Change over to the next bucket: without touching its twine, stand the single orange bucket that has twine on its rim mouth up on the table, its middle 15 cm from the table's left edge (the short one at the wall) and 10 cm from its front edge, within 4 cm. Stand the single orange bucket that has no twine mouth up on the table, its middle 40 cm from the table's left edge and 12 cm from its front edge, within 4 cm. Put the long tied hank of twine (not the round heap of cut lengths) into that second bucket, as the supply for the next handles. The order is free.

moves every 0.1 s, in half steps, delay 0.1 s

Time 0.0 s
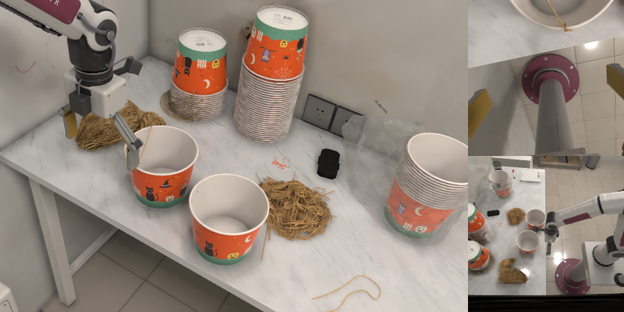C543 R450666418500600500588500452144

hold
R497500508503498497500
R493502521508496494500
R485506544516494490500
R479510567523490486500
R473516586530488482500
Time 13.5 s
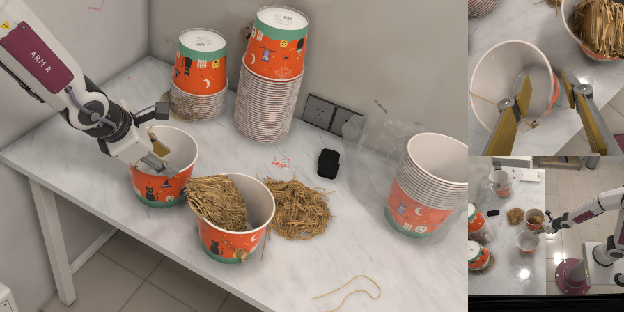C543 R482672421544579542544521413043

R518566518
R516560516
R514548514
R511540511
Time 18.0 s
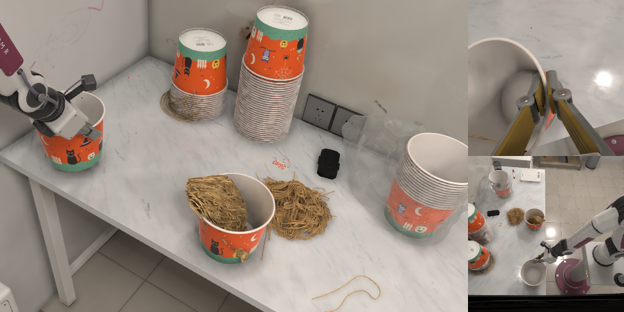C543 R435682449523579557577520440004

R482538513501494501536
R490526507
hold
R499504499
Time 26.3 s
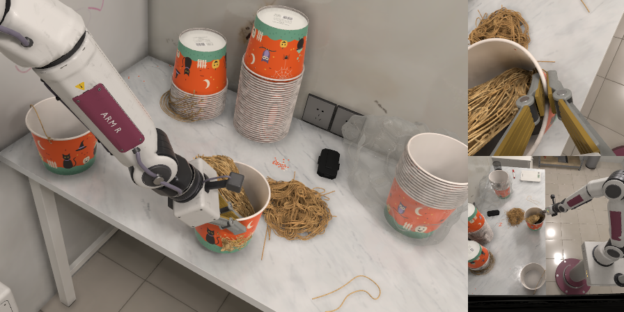C543 R520679390557579524512521403005

hold
hold
hold
R484498510503496500500
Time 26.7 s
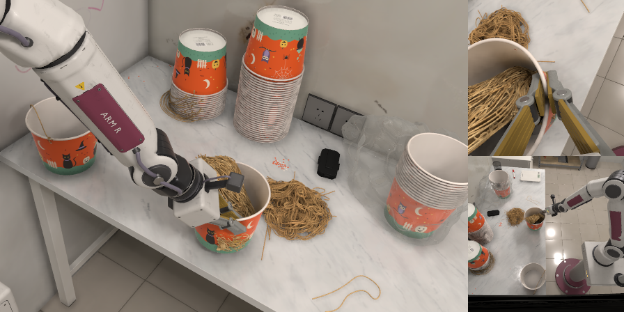C543 R520679390557579524512521403005

R468498521503492500500
R442496541501488499500
R421498557500484500500
R405496570500478500500
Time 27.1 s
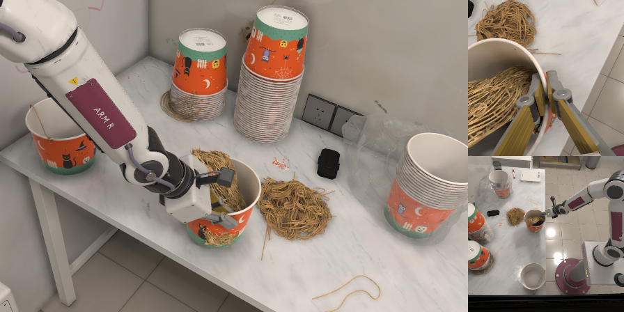C543 R513679395556579527518521404005

R397498578501474501500
R394498584501472501500
R397500587501472501500
R411504581501474501500
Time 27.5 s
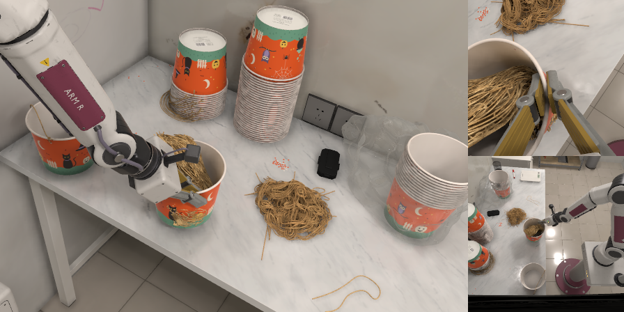C543 R496679408551579535532520407005

R427510571501476501500
R448522555503482503500
R463534540503488500500
R479540524501492501500
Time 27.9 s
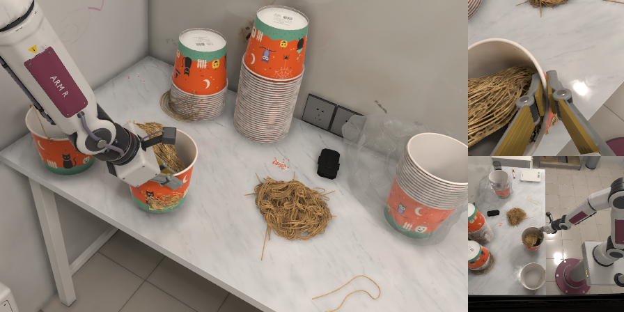C543 R485682418546579540542521412005

R487540513500496500536
R494528506
hold
hold
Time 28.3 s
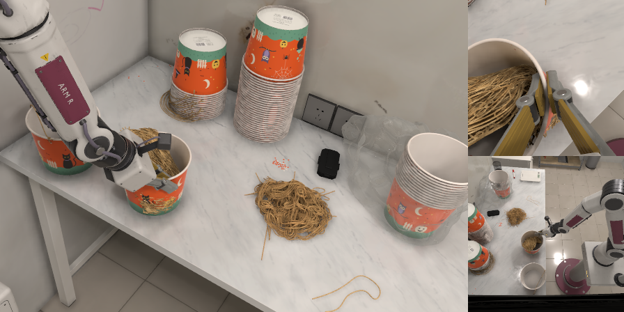C543 R484687420546579541543520412011

hold
hold
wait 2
R496484496
R489466492
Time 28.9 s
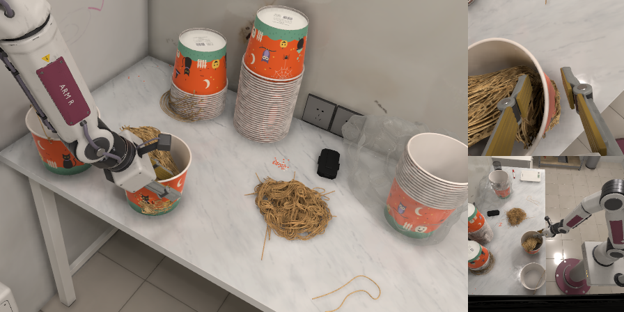C543 R484687420546579541543521412042

R480440483
R473422476
R465410468
R455406461
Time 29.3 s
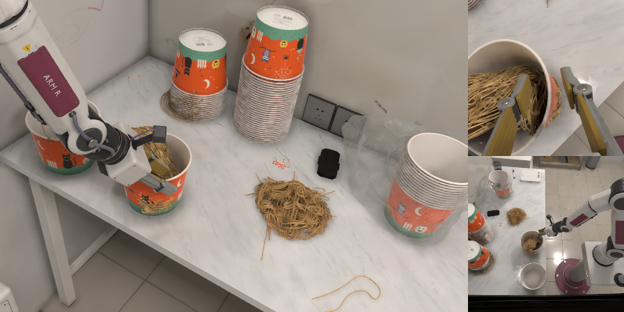C543 R480677417546579541543521412042

R449410455
R449418455
R459436462
R469454472
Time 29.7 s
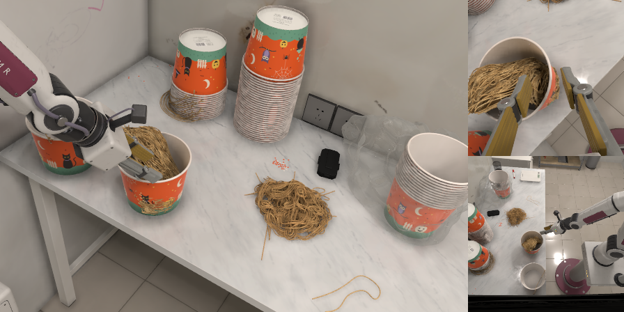C543 R472662409546579541543521412042

R482474484
hold
hold
R500500500
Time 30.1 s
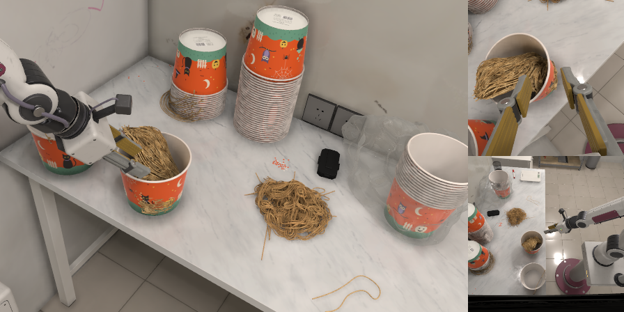C543 R469658406546579541543521412042

hold
hold
hold
hold
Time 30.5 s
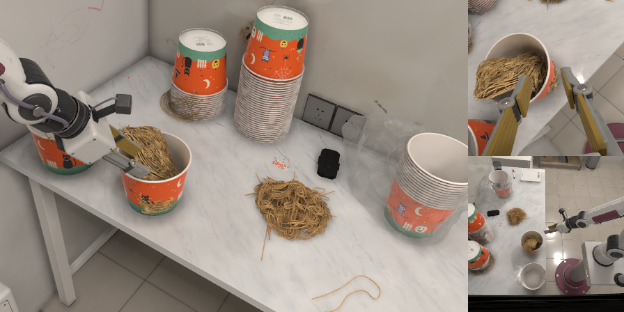C543 R469658406546579541543521412042

hold
hold
hold
hold
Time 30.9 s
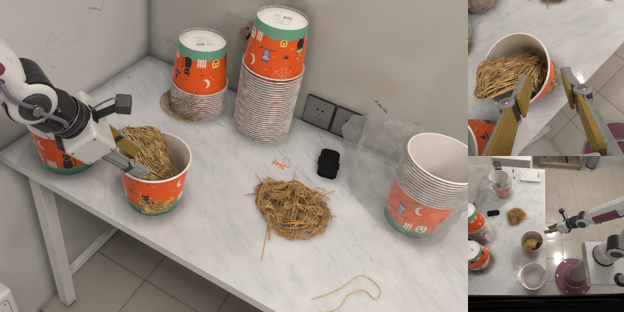C543 R469658406546579541543521412042

hold
hold
hold
hold
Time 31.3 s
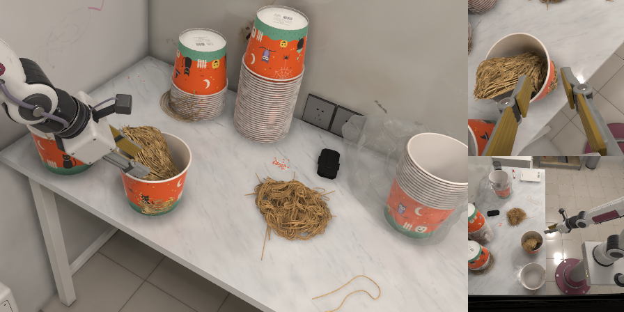C543 R469658406546579541543521412042

done
